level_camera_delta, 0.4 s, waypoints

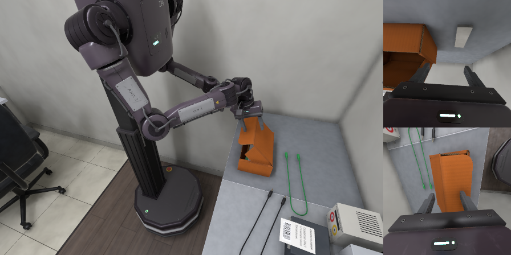R 240 570 623, 35 93 -13, -88 37 30, 62. L 288 646 796, 75 56 -36, 43 0 90, 87. Base. Camera 753, -4 66 75, 100 5 0

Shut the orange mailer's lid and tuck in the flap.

R501500500500500500499 L522508491500500502518 B500500500
